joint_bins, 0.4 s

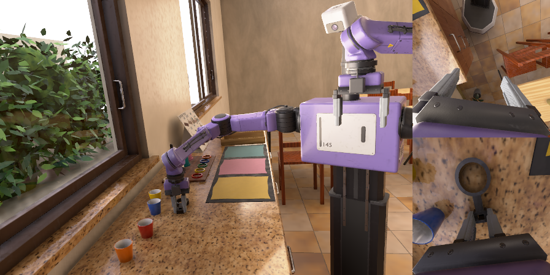R joints 85 74 83 79 -61 -94 -5, 504 -518 17, 0 0 -100, -62 78 0, 27. L joints 146 32 69 96 95 121 -163, 410 107 375, 0 0 -100, 0 100 0, 94. Torso joints 789. Base. Camera 1218 272 543, -74 -63 -23, -63 77 -10

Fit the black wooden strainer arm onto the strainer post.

150 133 131 136 143 95 144 0 128 129 128 129 128 128 128 255 128 128 128 128
